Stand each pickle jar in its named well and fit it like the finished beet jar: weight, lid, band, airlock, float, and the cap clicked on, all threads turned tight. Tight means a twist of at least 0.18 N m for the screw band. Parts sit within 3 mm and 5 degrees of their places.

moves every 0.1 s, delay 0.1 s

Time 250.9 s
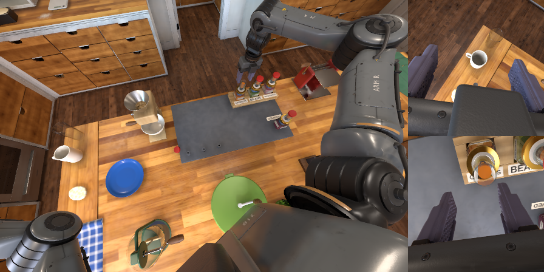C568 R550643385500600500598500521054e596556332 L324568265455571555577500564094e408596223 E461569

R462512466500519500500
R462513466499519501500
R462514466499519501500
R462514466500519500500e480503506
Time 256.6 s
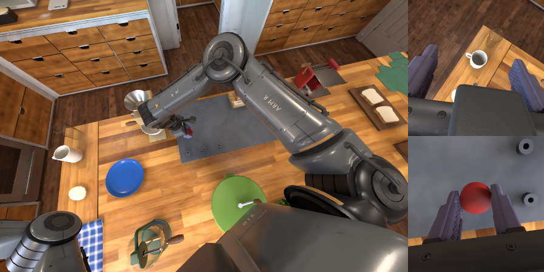C568 R481667323534594509524501403037e516557321 L324568265455570555577500564094e408596223 E461569

R537486534498500504500e550485523
R537486534499500504500
R537487534499500505500
R537487534499500505500
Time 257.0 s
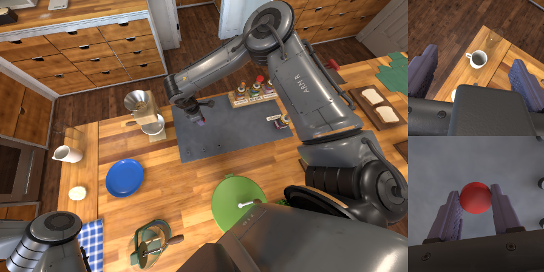C568 R498661339527596507524500403037e538550332 L324568265455570555577500564094e408596223 E461569

R537487534499500505500
R536487534499500505500e552500506
R537486534499500504500e549502503
R538486534499500504500e544498499
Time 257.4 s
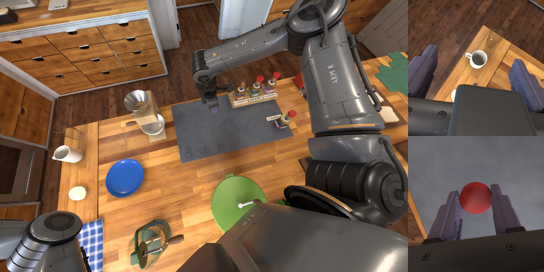C568 R514655354519598505524500403037e562548336 L324568265455570555577500564094e408596223 E461569

R536487534499500505500e542498496
R536487534499501505500
R537486534499500505500
R537486534499500505500e530507495
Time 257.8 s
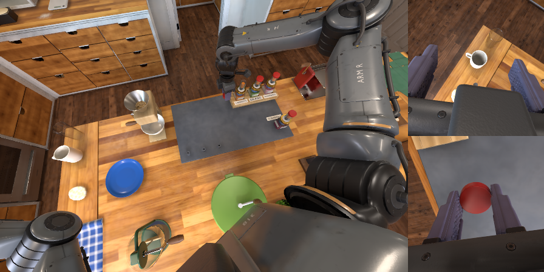C568 R531649369511599503524500403037e580547335 L324568265455571555577500564094e408596223 E461569

R537488534499500504500e525508495
R536490533499500504500
R533491531499500504500
R524496523500500503500
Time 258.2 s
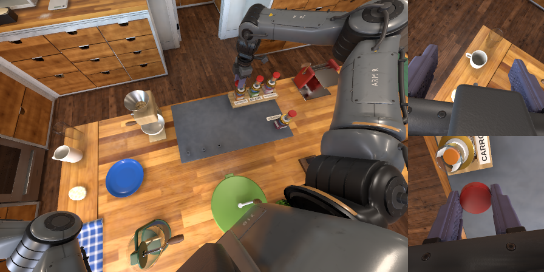C568 R547644384504600501524500403037e592550333 L324568265455570555577500564094e408596223 E461569

R515501513500500502500
R507503506
hold
hold
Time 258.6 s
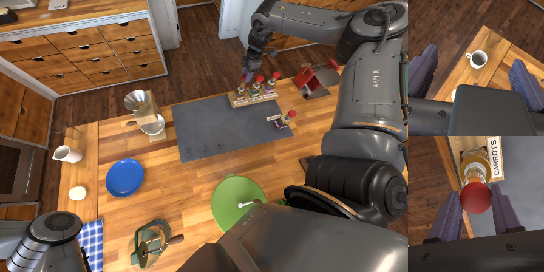C568 R555643391500600500524500403037e593551332 L324568265455571555577500564094e408596223 E461569

hold
R498506499502500493500
R496511499504500486500
R496512500504500484500
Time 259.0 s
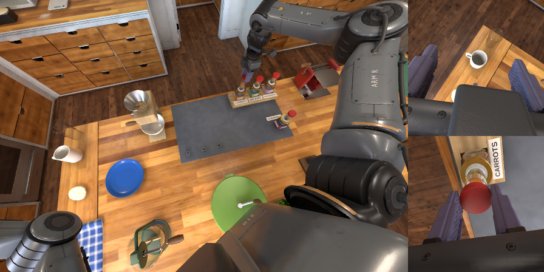C568 R555644391505600501524500403037e591551333 L324568265455571555577500564094e408596223 E461569

R498509500503500486500
R500506500502500492500
R501504500
R502503500500500501500
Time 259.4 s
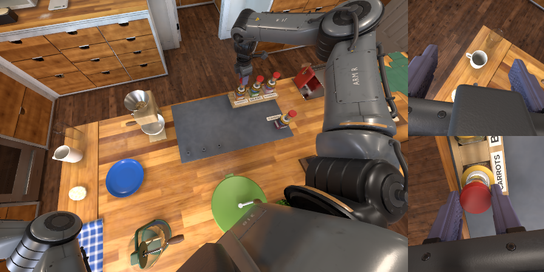C568 R554648391524597506524500403037e580552336 L323568265455570555577500564094e408596223 E461569

R503501500499500503500
R502501500498500507500
R502502501497500511500
R502502501497500513500
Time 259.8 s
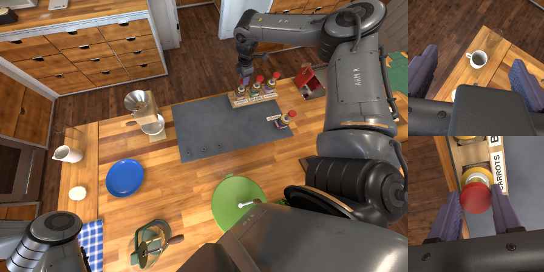C568 R555649391519598505524500403037e584552335 L324568265455570555577500564094e408596223 E461569

R501502500497500513500e523510495
R499504500498500509500
R499505499499500504500
R498503500
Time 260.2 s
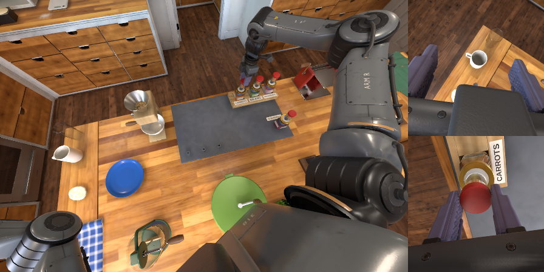C568 R555651391501600500524500403037e592556333 L324568265455571555577500564094e408596223 E461569

hold
hold
hold
hold
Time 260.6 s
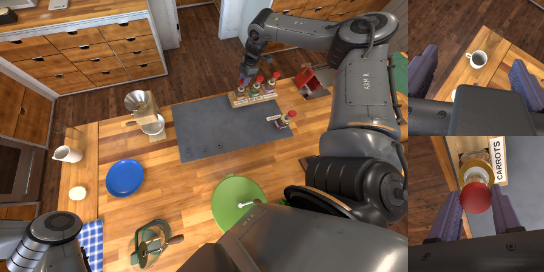C568 R555651391500600500524500403037e592556333 L324568265455570555577500564094e408596223 E461569

hold
R501501500
hold
hold
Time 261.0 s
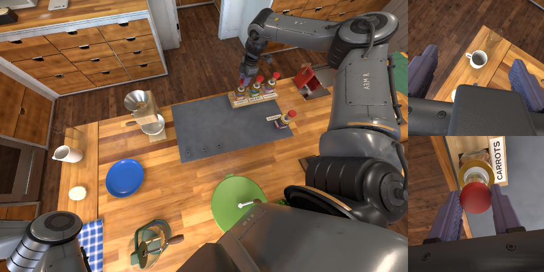C568 R555651391500600500524500403037e592556333 L324568265455571555577500564094e408596223 E461569

hold
R502503499
R503505498
R503508497
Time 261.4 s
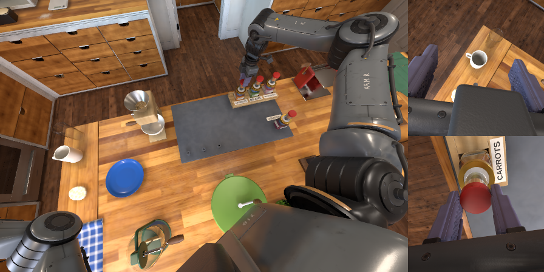C568 R555651391500600500524500403037e593556333 L324568265455570555577500564094e408596223 E461569

R504511497
R505513496
R505513495
R503509496
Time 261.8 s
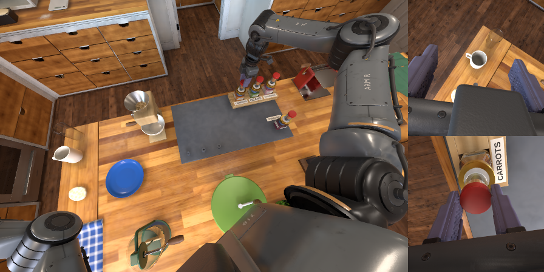C568 R555652391500600501524501403038e593557333 L324568265455570555577500564094e408597223 E461569

R502504497
R501499499
R499494500499500500500
hold
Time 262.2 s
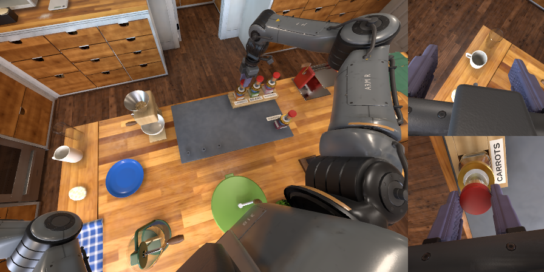C568 R555652391500600501524500403037e593557333 L324568265455570555577500564094e408596223 E461569

R499497501
hold
hold
R500502500
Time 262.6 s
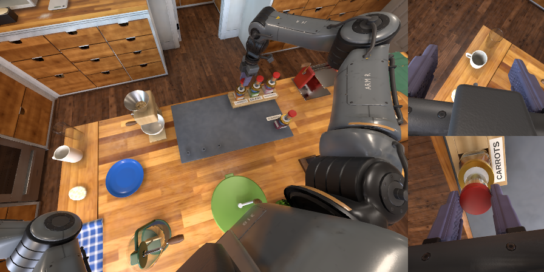C568 R555650391500600500524500403037e593556333 L324568265455571555577500564094e408596223 E461569

R500503500
R500504500
R500504500500500500510
R500502500500500500509
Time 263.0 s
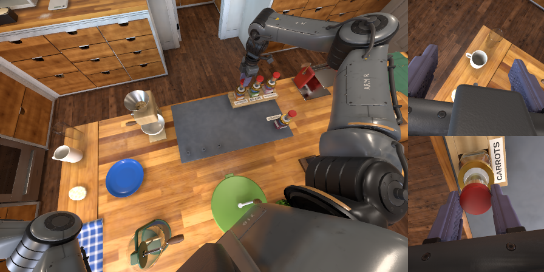C568 R555652391500600500524500403037e593557333 L324568265455571555577500564094e408596223 E461569

hold
hold
hold
hold
